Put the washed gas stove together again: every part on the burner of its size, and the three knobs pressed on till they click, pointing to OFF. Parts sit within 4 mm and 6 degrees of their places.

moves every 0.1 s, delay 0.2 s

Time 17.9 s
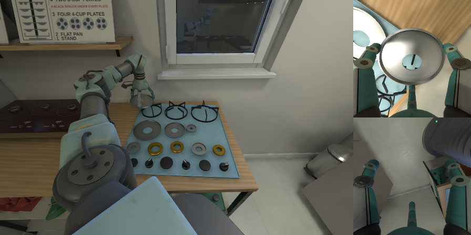C540 R611565217500600500437500577142t500418647i571541647m429541647e615531152 L444611422489599506413487548137t500577648i567461648m434462648e424556353 E550540

B437546486
B436546486
B436547486
B436547487
B438546487
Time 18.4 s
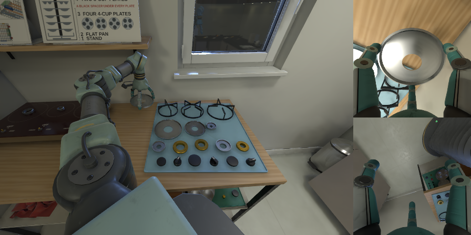C540 R612565218500600500437500577142t500418647i571541647m429541647e617531152 L445611422489599506413488548137t500577648i567461648m434462648e425556353 E550540

B440544487
B442542487
B445539488
B449537489
B454534490
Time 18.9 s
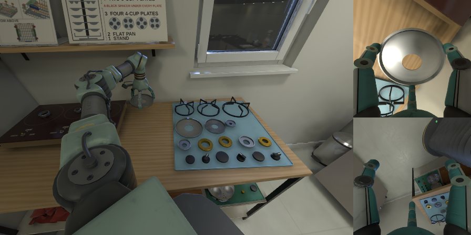C540 R612565218500600500437500577142t500418647i571541647m429541647e617531152 L445611422489599506413488548137t500577648i567461648m434462648e426556353 E550540

B458531491
B463526492
B469522493
B476518494
B482513496
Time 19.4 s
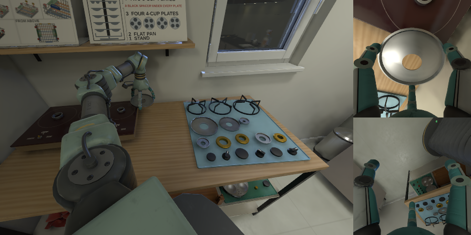C540 R612565218500600500437500577142t500418647i571541647m429541647e617531152 L446611422489599506413488548137t500577648i567461648m434462648e426556353 E550540

B488508498
B494504499
hold
hold
hold
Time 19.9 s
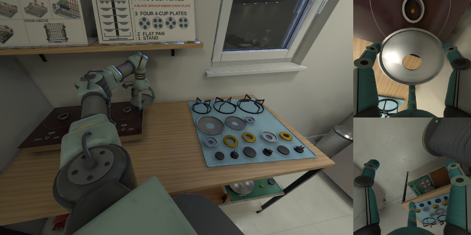C540 R612565218500600500437500577142t500418647i571541647m429541647e617531152 L446611422489599506413488548137t500577648i567461648m434462648e426556354 E550540

hold
hold
L499498498
hold
hold
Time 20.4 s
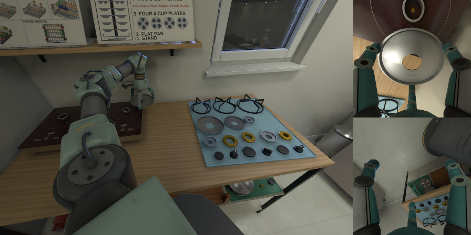C540 R612565218500600500437500577142t500418647i571541647m429541647e616531152 L445611422489599506413488548137t500577648i567461648m434462648e425556353 E550540

hold
hold
L495498496
L490498493
L479498487
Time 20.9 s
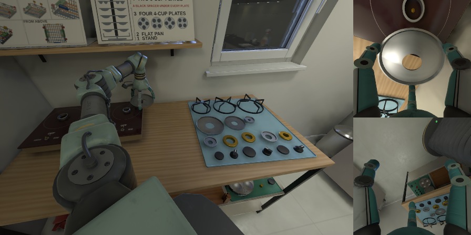C540 R612565218500600500437500577142t500418647i571541647m429541647e616531152 L445611422489599506413488548137t500577648i567461648m434462648e425556353 E550540

L471499482
L463501478501500499500
L460504476
L459507476
L462509477
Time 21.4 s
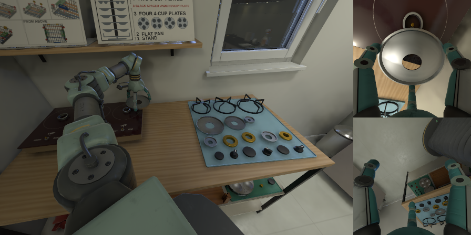C540 R612565218500600500437500577142t500418647i571541647m429541647e616531152 L438611418489599506413488548137t500577648i567461648m434462648e418556349 E550540

L468508480
L477506485
L486504490
L493504495
L497504497
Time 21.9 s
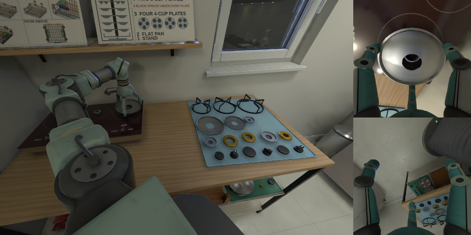C540 R612565218500600500437500577142t500418647i571541647m429541647e617531152 L424615411490599507413488548137t500577648i567461648m434462648e407555340 E550540

L498504498
L498504499
L497502500
L496501501
L496501501
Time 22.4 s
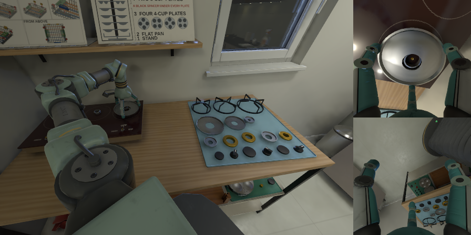C540 R612565218500600500437500577142t500418647i571541647m429541647e617531152 L423617410490599507413488548137t500577648i567461648m434462648e405555339 E550540

L497502500499500497500
L498504499497500494500
L498505499496500491500
L499506499495500490500
hold
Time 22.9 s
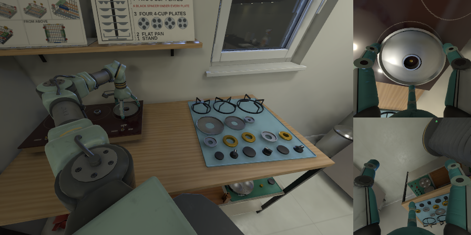C540 R612565218500600500437500577142t500418647i571541647m429541647e617531152 L421618411492600506413490548137t500577648i567461647m434461648e406555340 E550540

hold
hold
L501499499500500499500
hold
Li463521504m534519504
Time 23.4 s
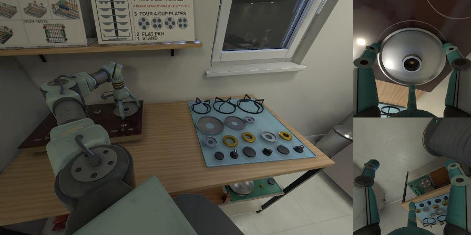C540 R612565218500600500437500577142t500418647i571541647m429541647e617531152 L421620410501600501412500548137t500577648i567462647m435462648e407555341 E550540

hold
Lt500479504i472516505m526515504
Lt500493502i491505503m509505503
Lt500501500i501500500m499500500
L500499498t500502500i502499500m498499500
Lt500503500i502499499m498499499
Lm498499499
Li501499500
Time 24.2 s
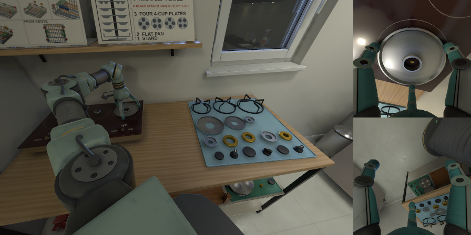C540 R612565218500600500437500577142t500418647i571541647m429541647e617531152 L422620411501600501412501548142t500580647i569461647m433461648e407555341 E550540

Lt500501500
Li501499500m500500501
hold
Lt500504498i503498498m498499499
L500495499t500505497i504497497m497498498
L501489499t500505496i505497497m496498497
L506481498t500502498i502499499m496498498
L515474496
